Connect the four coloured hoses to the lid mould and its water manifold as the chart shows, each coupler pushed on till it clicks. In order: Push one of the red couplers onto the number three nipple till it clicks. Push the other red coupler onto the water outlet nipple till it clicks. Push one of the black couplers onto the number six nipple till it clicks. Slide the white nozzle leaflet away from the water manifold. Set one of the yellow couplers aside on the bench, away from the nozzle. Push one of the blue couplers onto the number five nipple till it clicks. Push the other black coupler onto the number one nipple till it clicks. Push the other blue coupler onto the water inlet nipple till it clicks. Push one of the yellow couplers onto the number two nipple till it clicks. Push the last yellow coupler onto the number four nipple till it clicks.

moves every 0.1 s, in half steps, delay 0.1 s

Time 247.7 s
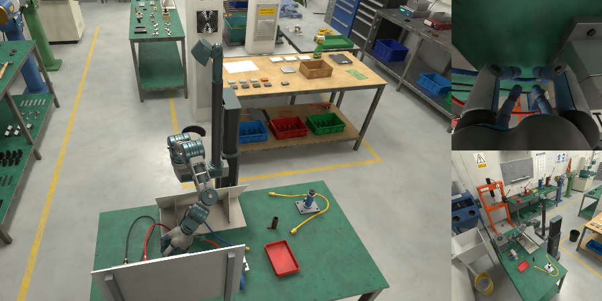C541 R446802423449583476460453421037t500472658i528500658m500528658r472500658e469719497

R499436531499500488500
R483416525499500480500
R468402514499498471500
R446404505500496465500
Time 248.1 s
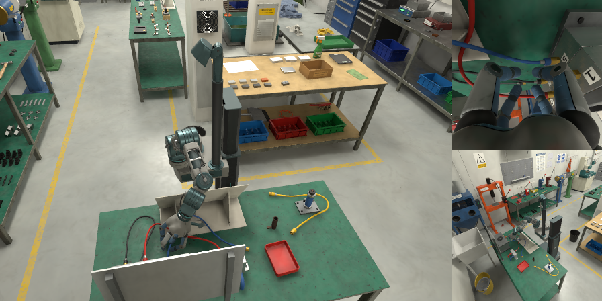C541 R445788428458587475456457422037t500472658i528500658m500528658r472500658e463708506

R423416498501498463500
R402438493503498468500
R387462491503498477500
R380486490504500483500
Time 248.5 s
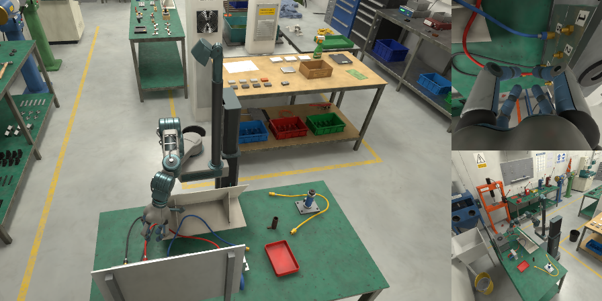C541 R429772428480595475449468420037t500472658i528500658m500528658r472500658e444700514

R378506491505500486500
R391526492506500490500
R410546493508502490500
R433564494512502489500
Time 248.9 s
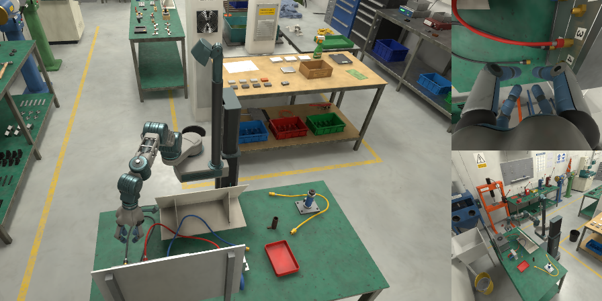C541 R406775426488597479446476419037t500472658i528500658m500528658r472500658e429705511

R450580496514502488500
R464582496514500490500
R473572498513500493500
R481556498509500494500
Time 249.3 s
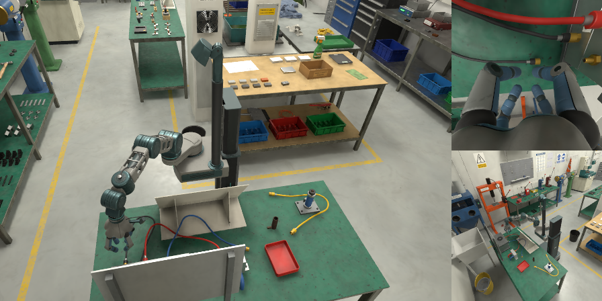C541 R396791426496599490444489418037t500472658i528500658m500528658r472500658e419717502

R487538499505500495500
R494518499
hold
R500500500
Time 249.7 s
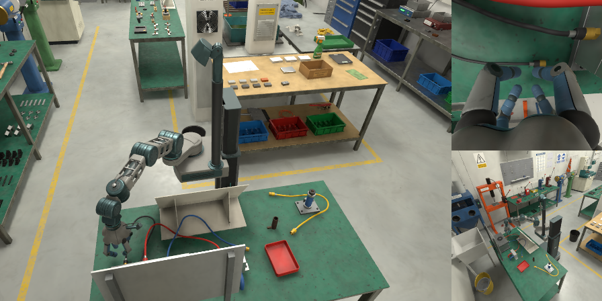C541 R394798426499600494443494418037t500472658i528500658m500528658r472500658e416725498

hold
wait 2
R504508501502500500500
R506518501504500499500
R512532499506500499500
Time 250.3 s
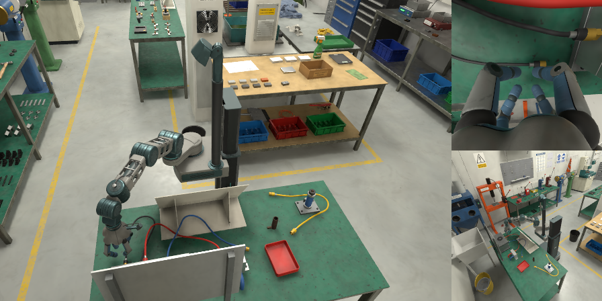C541 R394800426499600494443495418037t500472658i528500658m500528658r472500658e416725498

R514542499506500499500
R512544499506500499500
R508540500
R504534499
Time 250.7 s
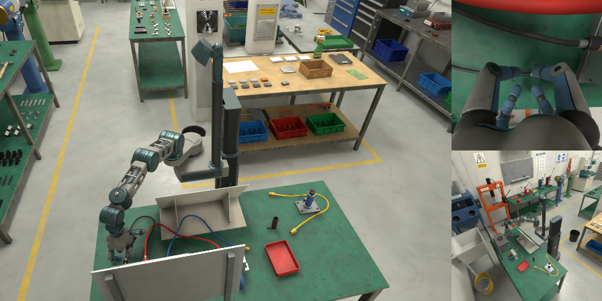C541 R397808426500600499443499418037t500472658i528500658m500528658r472500658e417730495

R500528500
R499520502
R499512502
R500504500
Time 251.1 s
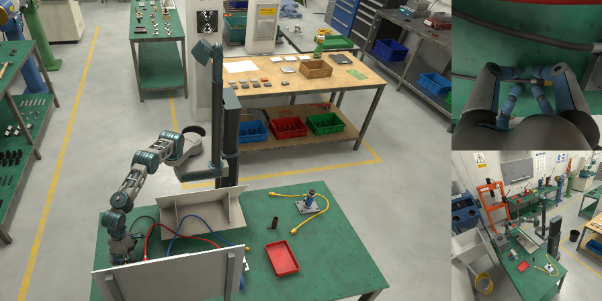C541 R397813426500600499443499418037t500472658i528500658m500528658r472500658e417733494

R500504500
hold
hold
Rt500512500i488500500m500488500r512500500
Rt500505498i491500497m500492497r508500497
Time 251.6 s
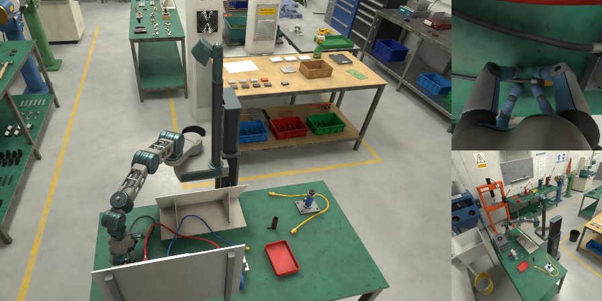C541 R397813426500600499443499418036t500473657i528500658m500528658r473500658e417733494

Rt500510496i484500493m500484493r515500493
Rt500514493i476500488m500476488r522500489
Rm500480490r519500491
Ri481500491r516500493
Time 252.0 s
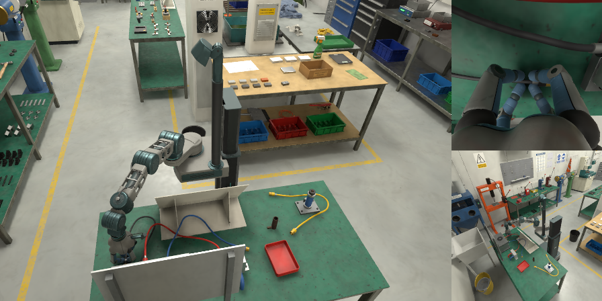C541 R397814426500600499443499418017t500482655i518500655m500518655r484500654e417733494

hold
hold
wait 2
R501488498
R503474497498498500500
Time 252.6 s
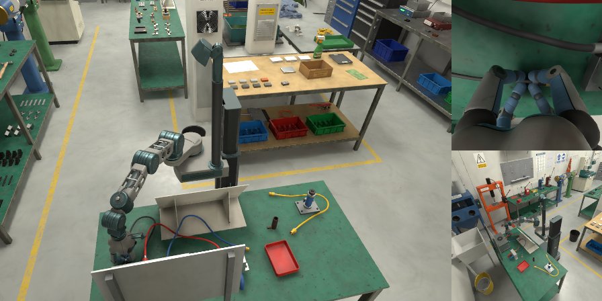C541 R397814426500600498443499418016t500483656i518500656m500518656r485500655e417733494

R511450493497498503500
R517428492497498503500
R526404488495498503500
R535392490494498501500
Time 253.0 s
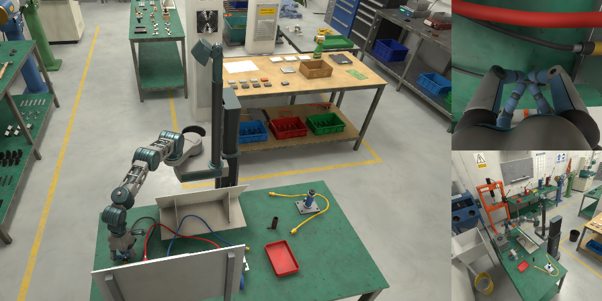C541 R399802424498600496445496417015t500483656i518500656m500518656r486500655e421726496

R548394494496498501500
R561408497496500501500
R581426501
R595442510
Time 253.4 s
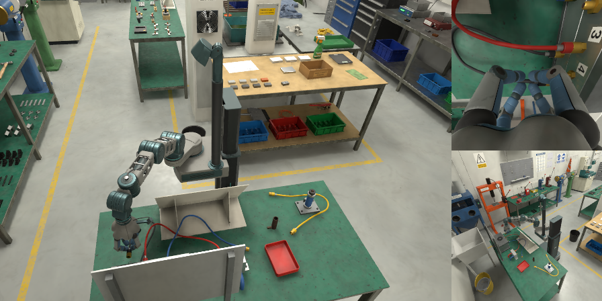C541 R408783422498600493445492417015t500483656i518500656m500517656r485500655e426719498

R609458515
R611468518501500504500
R605476524500498508500
R594484524499498515500
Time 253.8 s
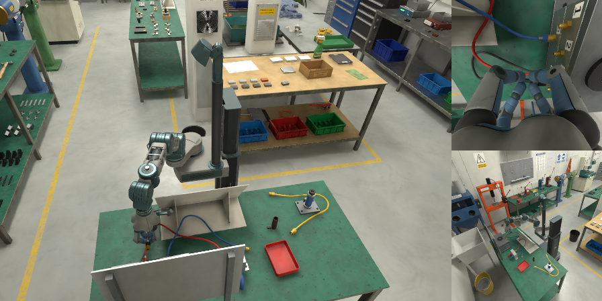C541 R430773425497600492445491417015t500483656i518500656m500517656r485500655e438710502

R571498522500500516500
R549514515502502516500
R524526505
R508532498501500506500
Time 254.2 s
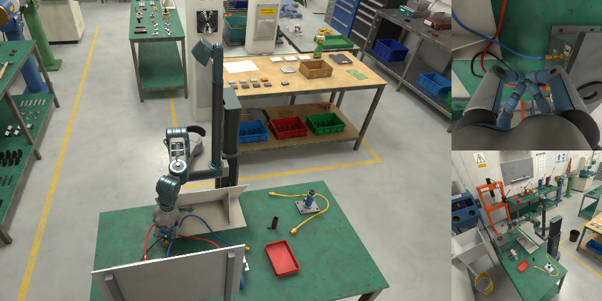C541 R446771429487599491447486417015t500483656i518500656m500517656r486500655e454706504

R499526494
R501516494
hold
hold
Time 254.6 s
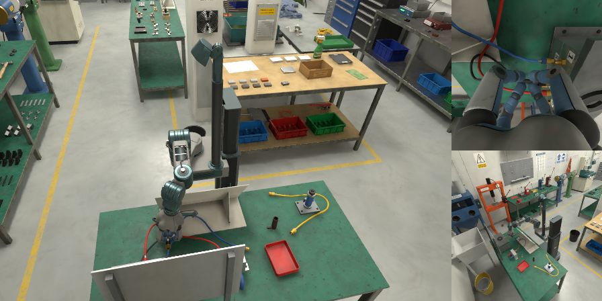C541 R447777428484598492447485417015t500483656i518500656m500517656r486500655e455708502

hold
hold
hold
R502506500
R506514501498498500500
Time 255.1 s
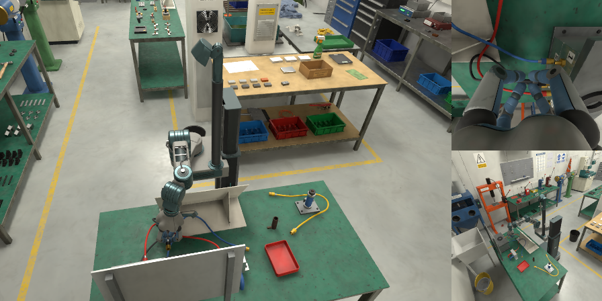C541 R447777427484598492447485417015t500483656i518500656m500517656r486500655e455708502

R513526501
R517532502500496500500
R518536500500496500500
R516532496
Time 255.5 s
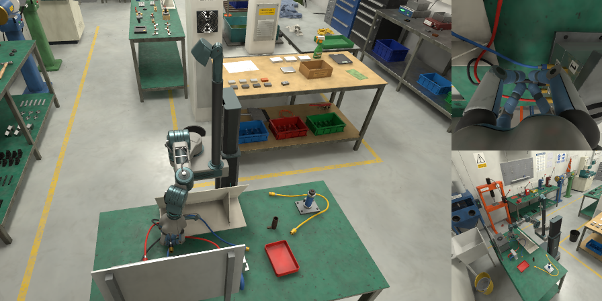C541 R450783427484598491449484415015t500483656i518500656m500517656r486500655e455708503

R509524494500498500500
R503516489
R503508485
R503502487
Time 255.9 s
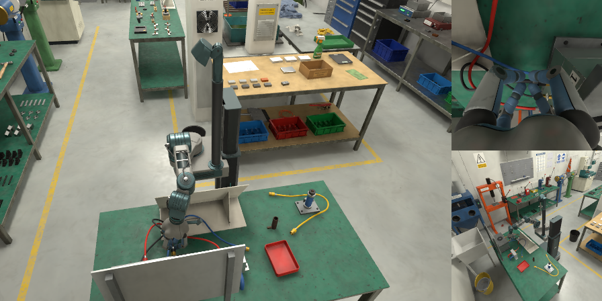C541 R451788426484598491450484415015t500483656i518500656m500517656r486500655e456710501

R502498489
R502498493
R501500496498500500500
hold
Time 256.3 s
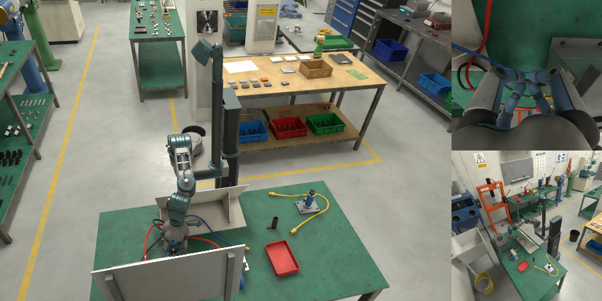C541 R452788424484598491450484415015t500483656i518500656m500517656r485500655e457712499

hold
hold
R501498498t500511494i479500488m500480489r517500490
R502498493t500512494
R503500489r518500490
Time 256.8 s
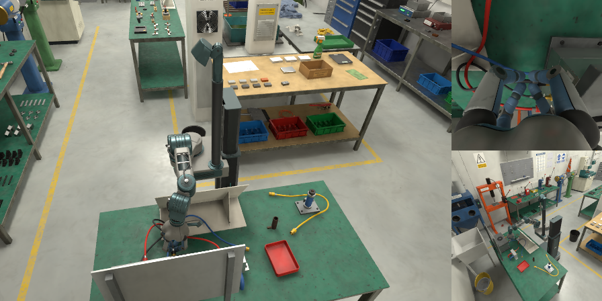C541 R452788423484598491450484415015t500483656i518500656m500517656r485500655e457712499

R503500485m500480489
R502498483
R504498483i479500488
R505500480m500480489
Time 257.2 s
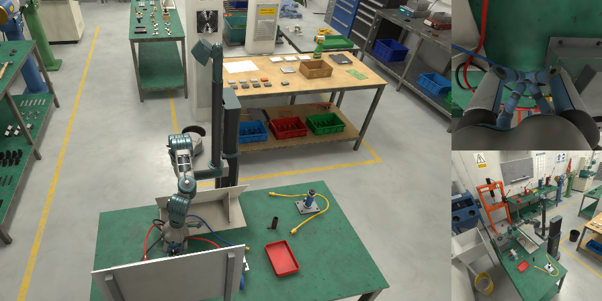C541 R452788422484598492450484415015t500483656i517500656m500517655r486500655e458714497

R507500478i479500488
R506500476
R505498476
R506498472
